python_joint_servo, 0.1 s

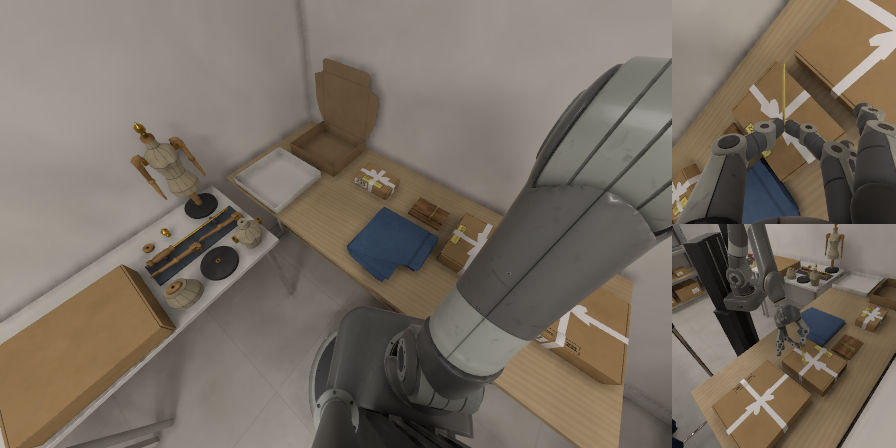R joints -4 16 -43 134 74 14 53, 479 -300 195, 43 -28 -86, -89 -30 -35, 0, tips 0 -11 176, 30 99 175, 0 10 178, -30 95 177. Torso joints 739. Base. Camera 9 172 836, 54 12 -83, 22 -97 0
arm.servo_j([-0.063, 0.281, -0.754, 2.336, 1.298, 0.246, 0.918])
arm.gripper.move(0.000)
arm.move_thumb(0.000, -0.011, 0.176)
arm.move_index(0.030, 0.099, 0.175)
arm.move_middle(0.000, 0.010, 0.178)
arm.move_ring(-0.030, 0.095, 0.177)
torso.move(0.739)
base.move(0.000, 0.000, 0.000)

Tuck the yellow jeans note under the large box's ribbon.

arm.servo_j([-0.137, 0.315, -0.944, 2.329, 1.051, 0.337, 1.184])
arm.move_thumb(0.000, -0.005, 0.174)
arm.move_middle(0.000, 0.002, 0.174)
